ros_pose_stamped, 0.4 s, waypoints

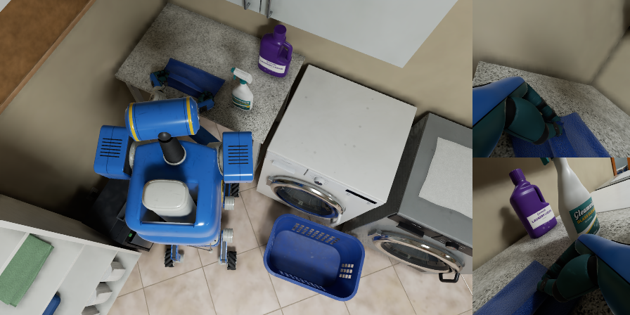R 515 -51 897, 92 3 -40, 4 -100 0, 0, tips 18 37 124, 17 51 126, 6 45 62. L 629 169 897, 80 -46 -39, -49 -87 1, 0, tips 12 -38 124, 17 -53 126, 6 -45 63. Base. Camera -331 -221 2282, 35 1 -94, 4 -100 1
right_pose: {position: {x: 0.5145, y: -0.0515, z: 0.8970}, orientation: {x: -0.835, y: -0.014, z: -0.550, w: 0.011}}
right_gripper: {position: 0.0000}
right_thumb: {thumb_x: 0.0178, thumb_y: 0.0373, thumb_z: 0.1244}
right_index: {index_x: 0.0166, index_y: 0.0511, index_z: 0.1255}
right_middle: {middle_x: 0.0064, middle_y: 0.0450, middle_z: 0.0625}
left_pose: {position: {x: 0.6285, y: 0.1689, z: 0.8970}, orientation: {x: 0.808, y: -0.211, z: 0.531, w: 0.143}}
left_gripper: {position: 0.0000}
left_thumb: {thumb_x: 0.0120, thumb_y: -0.0383, thumb_z: 0.1241}
left_index: {index_x: 0.0167, index_y: -0.0529, index_z: 0.1261}
left_middle: {middle_x: 0.0063, middle_y: -0.0448, middle_z: 0.0629}
base: {forward: 0.0000, left: 0.0000, turn_left: 0.000}

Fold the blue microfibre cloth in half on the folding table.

right_pose: {position: {x: 0.5044, y: -0.0479, z: 0.8850}, orientation: {x: -0.835, y: -0.014, z: -0.549, w: 0.011}}
right_thumb: {thumb_x: 0.0207, thumb_y: 0.0767, thumb_z: 0.1020}
right_index: {index_x: 0.0260, index_y: 0.0112, index_z: 0.0989}
right_middle: {middle_x: 0.0064, middle_y: 0.0448, middle_z: 0.0631}
left_pose: {position: {x: 0.6202, y: 0.1766, z: 0.8850}, orientation: {x: 0.809, y: -0.210, z: 0.531, w: 0.141}}
left_thumb: {thumb_x: 0.0211, thumb_y: -0.0781, thumb_z: 0.1016}
left_index: {index_x: 0.0259, index_y: -0.0114, index_z: 0.0991}
left_middle: {middle_x: 0.0063, middle_y: -0.0449, middle_z: 0.0629}
base: {forward: 0.0000, left: 0.0002, turn_left: 0.001}
